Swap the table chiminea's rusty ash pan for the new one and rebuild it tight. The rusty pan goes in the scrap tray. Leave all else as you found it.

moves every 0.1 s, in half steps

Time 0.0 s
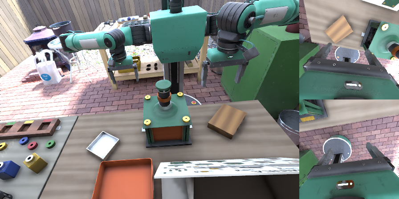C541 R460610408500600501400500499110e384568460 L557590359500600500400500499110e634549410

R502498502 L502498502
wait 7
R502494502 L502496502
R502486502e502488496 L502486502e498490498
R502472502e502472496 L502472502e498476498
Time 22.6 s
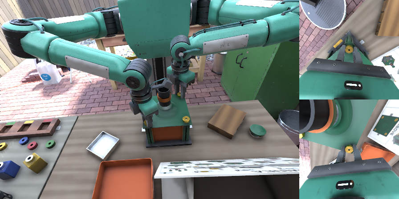C541 R487615339500600500555500417024e403533368 L524614374500600500565500424025e615547369

R500498502500408500500 L498498502498406500500
R500498502500396500500 L498498502498394500500
R500498502498394500500e502506498 L498498502498394500500e500504500
R500498502498392500500 L498498502498392498500
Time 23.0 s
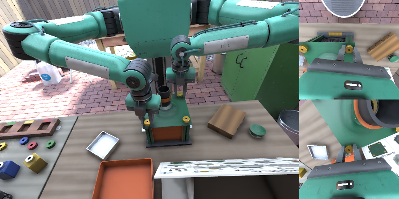C541 R487615339500600500598500480024e402535368 L524614374500600500600500492025e616549369

R502498502500392500500 L498498502498392498500
R502498502500394500500 L498498502500394498500
R502498502500392500500 L498498502500392498500e498502498
R502498502500392500500e504502498 L498498502500392498500
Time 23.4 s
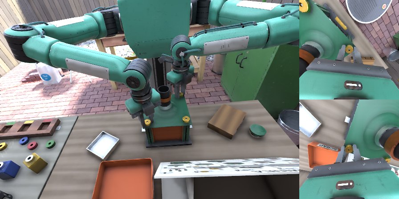C541 R487615339500600500581500558024e402537368 L524614374500600500573500568025e616550369

R502498502500394500500 L498498502500394498500
R502498502500394500500 L498498502500394498500
R502498502500392498500 L498498502500392500500
R502498502500392498500 L498498502500392500500e498506500
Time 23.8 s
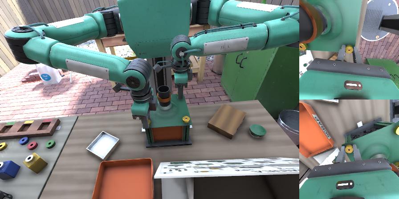C541 R487615339499600500513500599024e402538368 L524614374500600500501500600025e616552369

R502498502500394498500 L498498502500392500500
R502498502500394500500e504502498 L498498502500394500500
R502498502500392500500 L498498502500394500500e498506500
R502498502500392498500 L498498502500392500500
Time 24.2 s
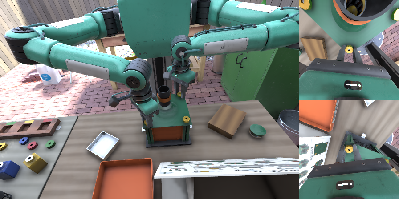C541 R487615339499600500446500584024e401538368 L524614374499600500436500577025e616553369

R502498504500392500500 L498498502500392498500
R502498504500394500500 L498498502500392498500e496506498
R502498504500392500500 L498498502500392500500
R502498504500392500500 L498498502498392500500
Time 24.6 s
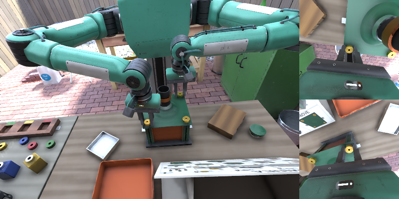C541 R487615339500600500402500518024e401540368 L524614374500600500400500505025e616555370

R502498504500394500500e500504498 L498498502498394498500e498502496
R502498504500392500500 L498498502500394498500
R502498504500392500500 L498498502500392498500
R500498504500392500500e504504498 L498498502500392498500
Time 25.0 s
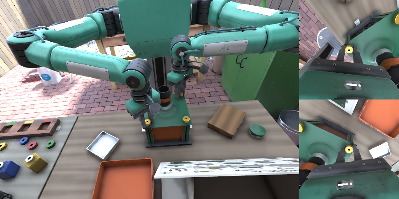C541 R487615339500600500426500433024e401541368 L524613374500600500435500424025e616556370

R500498504500400500500 L500498502500400498500
R500498504500438500500 L500498502500438498500
R500498504500478500500 L500498502500478498500
hold
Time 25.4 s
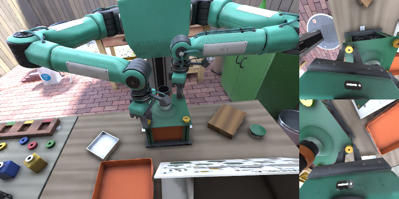C541 R487615339500600500456500410024e401542368 L524613374500600500468500405025e616558370

hold
R500498504500516500510 L500498502500516500510
R500498504500536500508 L500498502500536500508e498492500
R500498504500568500500 L500498502500566500500
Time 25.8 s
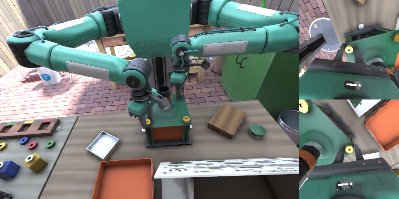C541 R488614339500600500440500420032e401541368 L523613374500600500451500413033e616557370

R500498502500594500500 L498498502500594500500
R500500502500606500500 L500500502500606500500
R500498500500608500500e504494500 L500498502500608500500e500488500
R500498502500608500500 L500498502500608500500
